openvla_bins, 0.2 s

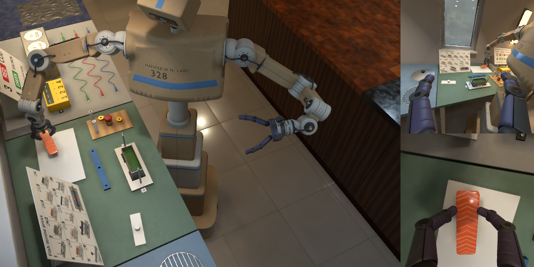R -781 14 1834, -17 44 88, 84 -40 37, 37, tips 0 -27 145, 0 27 146. L 172 2 1386, -99 15 2, -12 -88 46, 126, tips 0 75 146, 0 -74 147. Base. Camera 1528, 3 -62 -78

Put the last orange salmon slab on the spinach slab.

155 125 110 130 91 85 44 128 128 128 128 128 128 128 128 128 128 128 128 255 128 128 128 128 128 128 128 128 128
